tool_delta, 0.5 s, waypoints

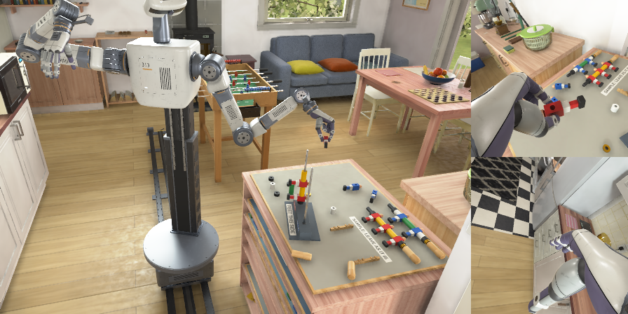R -630 376 1295, 0 100 0, -18 0 -98, 96, tips 15 -12 123, 21 106 124, 4 106 125, -13 107 122, -28 104 102. L 415 692 1399, 2 88 -48, -98 11 16, 5, tips 15 -33 124, 16 -60 125, 6 -45 63, -10 -43 56, -22 -42 51. Base. Camera 932, 1 49 87, 100 -2 0

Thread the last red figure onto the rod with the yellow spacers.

R500500500 L626528491478505539495t504473489i505526488m500500500r500500500l500500500 B500500500
